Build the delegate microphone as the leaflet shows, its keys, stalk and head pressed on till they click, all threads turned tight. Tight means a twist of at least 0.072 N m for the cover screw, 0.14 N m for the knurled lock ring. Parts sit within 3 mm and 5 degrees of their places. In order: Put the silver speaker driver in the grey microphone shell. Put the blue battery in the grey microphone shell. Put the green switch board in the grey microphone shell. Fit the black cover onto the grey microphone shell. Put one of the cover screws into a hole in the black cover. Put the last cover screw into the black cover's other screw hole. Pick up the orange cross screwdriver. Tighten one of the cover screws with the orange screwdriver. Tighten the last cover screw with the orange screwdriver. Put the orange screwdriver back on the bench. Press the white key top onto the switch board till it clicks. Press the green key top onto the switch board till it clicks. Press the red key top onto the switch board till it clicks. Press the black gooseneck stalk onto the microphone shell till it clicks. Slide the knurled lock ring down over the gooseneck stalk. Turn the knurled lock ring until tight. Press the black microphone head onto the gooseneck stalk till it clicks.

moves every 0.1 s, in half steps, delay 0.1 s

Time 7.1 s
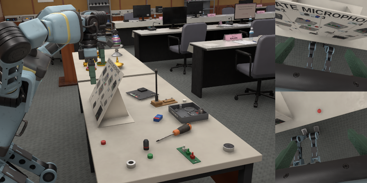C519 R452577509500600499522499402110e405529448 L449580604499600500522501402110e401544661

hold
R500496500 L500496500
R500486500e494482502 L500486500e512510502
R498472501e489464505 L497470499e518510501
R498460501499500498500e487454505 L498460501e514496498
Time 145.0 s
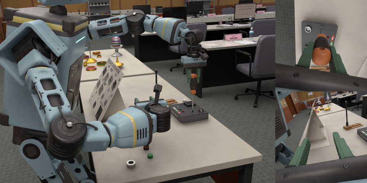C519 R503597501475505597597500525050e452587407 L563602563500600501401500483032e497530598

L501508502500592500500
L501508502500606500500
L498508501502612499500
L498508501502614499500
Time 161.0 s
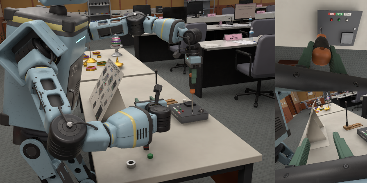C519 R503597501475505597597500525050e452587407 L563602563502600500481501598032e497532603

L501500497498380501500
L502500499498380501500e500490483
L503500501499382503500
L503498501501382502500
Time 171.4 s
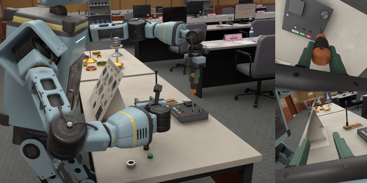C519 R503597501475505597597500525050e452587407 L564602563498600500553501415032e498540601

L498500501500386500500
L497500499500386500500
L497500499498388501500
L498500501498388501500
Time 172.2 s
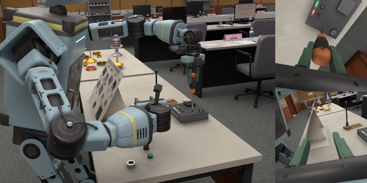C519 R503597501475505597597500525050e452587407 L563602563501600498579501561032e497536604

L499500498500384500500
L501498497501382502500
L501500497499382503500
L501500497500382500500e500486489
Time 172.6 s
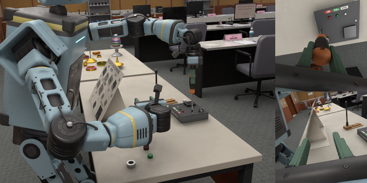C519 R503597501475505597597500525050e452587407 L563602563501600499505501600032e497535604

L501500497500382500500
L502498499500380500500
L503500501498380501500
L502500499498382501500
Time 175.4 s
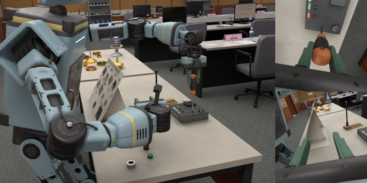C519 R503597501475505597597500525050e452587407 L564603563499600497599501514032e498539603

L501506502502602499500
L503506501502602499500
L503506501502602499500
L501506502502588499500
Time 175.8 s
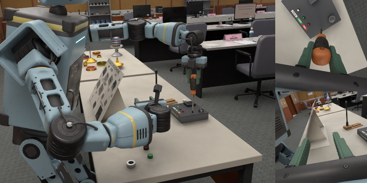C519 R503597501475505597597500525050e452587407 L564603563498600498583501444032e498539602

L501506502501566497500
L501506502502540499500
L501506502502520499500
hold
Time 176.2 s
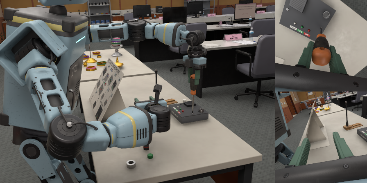C519 R503597501475505597597500525050e452587407 L564603563497600499554500416032e498540601

hold
L501504502502492499500
L501500502502484499500
L501496502502486499500
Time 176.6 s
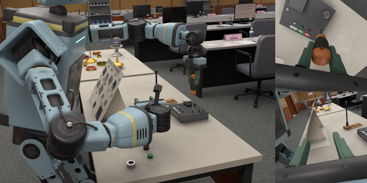C519 R503597501475505597597500525050e452587407 L564603563498600499556500417032e498540601

L501490502
L501484502
L500486500
L500492500
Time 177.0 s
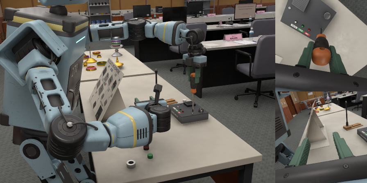C519 R503597501475505597597500525050e452587407 L564601563498600500560501420032e498539601

hold
hold
hold
R475502502 L497492497
R446504500503498501500 L491484493
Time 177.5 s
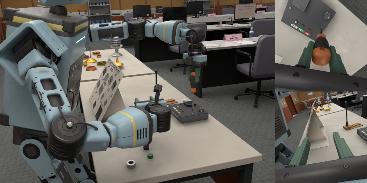C519 R503597501475505597597500525050e452587407 L564600563498600499560501420032e498539601

R411504499505498502500 L467476477500504500500
R392504500507500501500e430484461 L443476460500510500500
R406504501e443480467 L418480442498514501500
R438502501504500500500 L406484432498516501500
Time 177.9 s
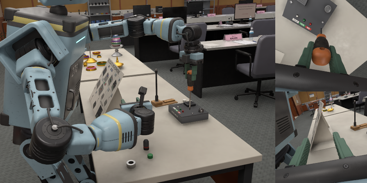C519 R486598502474502597597500526050e441586401 L557596558498600500557501418032e497535605

R472502500503498501500 L400492428501518502500e495472509
L399488427501518502500e496470495
L398490425499518503500e497478488
L396490425498518501500e498482479
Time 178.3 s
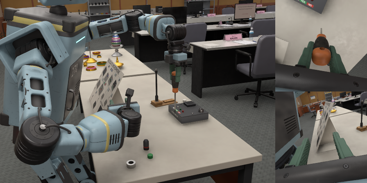C519 R478598502474500597597500526050e436584398 L537593544498600500546501411032e496528608

L397488427500518500500e499482470
L399488427500518500500e499482461
L402494429499516503500e501486454
R500500500 L409488435499516503500
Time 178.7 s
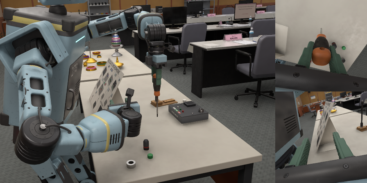C519 R478598502474500596596500526050e436584398 L515591528499600500534501406032e496525602

L433492452500512500500
L458496470500508500500
L481498486
hold
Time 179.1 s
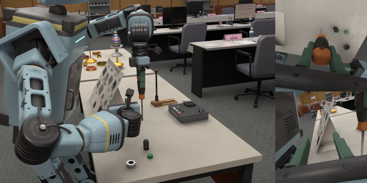C519 R478598502474500596596500526050e436584398 L500590517498600500526500403032e495522594

hold
hold
R523498499500500500505
R554496500
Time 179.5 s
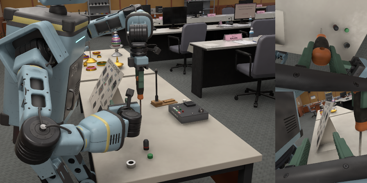C519 R478598502474500596596500526050e436584398 L499590517498600500525500403032e495522593

R591494502500502500500
R611494503e569522543
R594494503e560520541
R561496501e535520533
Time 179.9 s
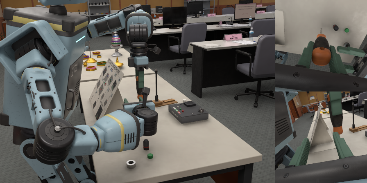C519 R495597502474500597597500526050e446588405 L499590517498600500525500403032e495522593

R529498501e514514518
Re502504506
hold
hold
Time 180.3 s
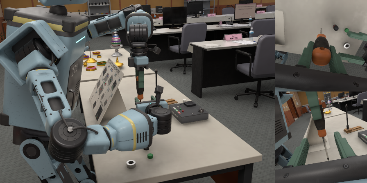C519 R503597502474500597597500526055e451591410 L499590517498600500525500403032e495522593

hold
hold
hold
R497500508
R494498517
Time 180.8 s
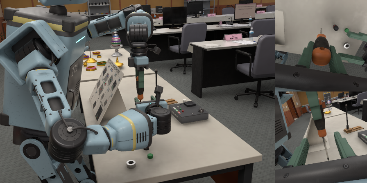C519 R503597502475500597597500525055e451591409 L499590517498600500525500403032e495522593

R491498532
R491498541
R489500543500502500500
R489500541
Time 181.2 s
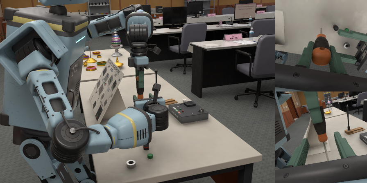C519 R501596509475500597597500525055e452593411 L499590517498600500525500403032e495522593

R490500539
R491500536
R493500526
R497500514e506498504
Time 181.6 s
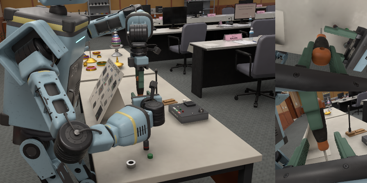C519 R499596517475500597597500525055e453595415 L499590517498600500525500403032e495522593

R499500507e504496500
hold
hold
hold
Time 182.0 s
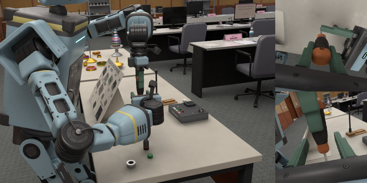C519 R499596519475500597597500525055e454595415 L499590517498600500525500403032e495522593

R501500497500500500460
R499500498500500500460
R500500500500500500460
R500500500500500500465
hold
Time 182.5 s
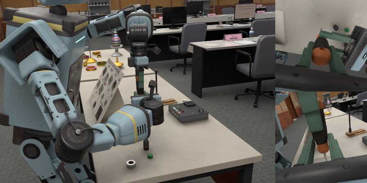C519 R499596519476500597597500524026e454595415 L499590517498600500525500403032e495522593

hold
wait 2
L501500502499500498520
hold
hold
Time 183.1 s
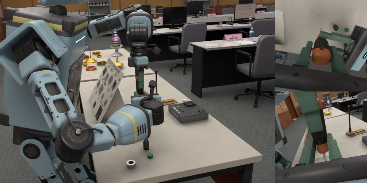C519 R499597519475500597597500525025e454595415 L499590517498600499525500403044e495522594

L500500500502500499500
L500492500
L499478498
L500454500
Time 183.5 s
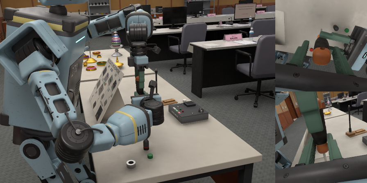C519 R499597519475500597597500525025e454595415 L499588517498600500525501403052e495522593

L500432500
R505504502496504500500 L498420512
R515514505488510498500 L495420530
R531532511473522496500 L493430557e482462557
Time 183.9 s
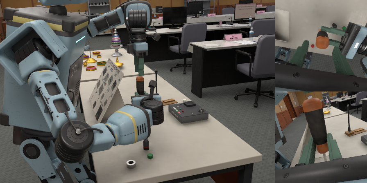C519 R500597519477502597597500523025e454595415 L499574519498600500525500403052e493516595

R549552519455534495500 L490446582e479470582
R557554518449540497500 L489464591e480484588
R552548511454536499500 L491484584500500500500e481496581
R544542508460532501500 L493496574e482502572
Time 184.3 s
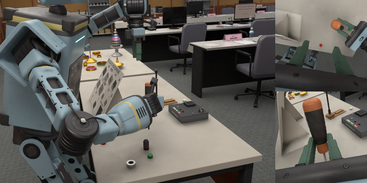C519 R510607523501533594600501498025e458587412 L497563536499600500525500403052e489510610

R540540508461530505500 L494498569
R538540508463530509500 L492500570
R540540508463532509500e542484535 L491498573
R542544507461532511500e537514550 L492502577
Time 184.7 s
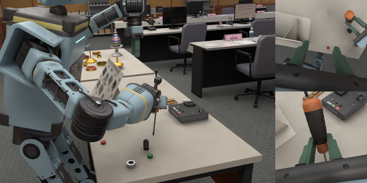C519 R518616524519558579597501476025e468577414 L495563551499600500525500403052e485511625

R549552508454540519500e546520572 L490508588502500499500
R555562508446548526500 L489518601
R559558508446550531500 L490532599499500498500
R555562508448550536500 L492548587
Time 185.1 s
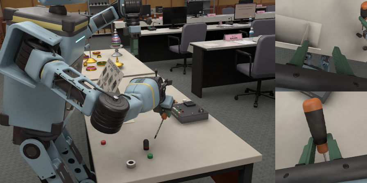C519 R529628526528584546585501447025e479579428 L493565570500600500525500403052e476515643

R546554507456546535500 L494538559
R539544506464540534500 L496522532e476512527
R527536504472532531500 L497512514
R519524505481524523500 L500506506
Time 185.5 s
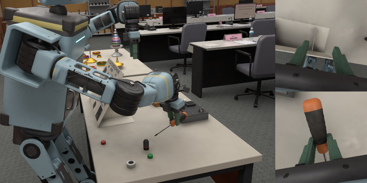C519 R539639528512599511563501422025e490578454 L492573582500600499525500403052e468522655

R510514504490514513500
R504506500495506504500
hold
R500498500500500500500
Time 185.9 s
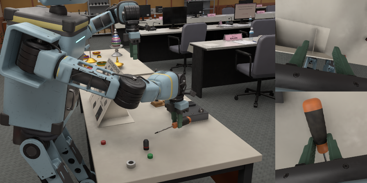C519 R541642528505600502556499417025e491577466 L492573582500600500525500403052e467523655

R500500500
hold
R500506500
R500514500
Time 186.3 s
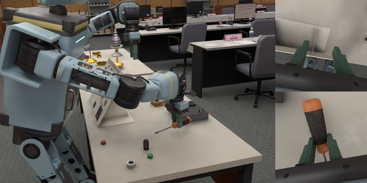C519 R541642528504600503556500417025e491577466 L492573582500600500525500403052e467523655

R500524500
R498532501
R498534501
R500528500
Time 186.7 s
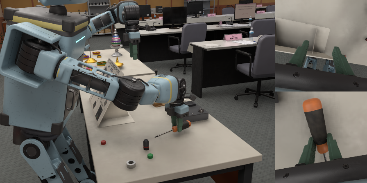C519 R541648528504600503556500417025e490579468 L492573582500600500525500403052e467523655

R500518500
R500512500
hold
R500506500 L500500500
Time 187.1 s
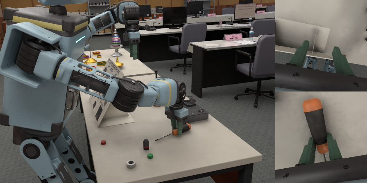C519 R541651528505600503556500417025e490581469 L492573582500600500525500403052e467522655

hold
hold
R500506500501500502522 L500500500500500500494
hold
hold
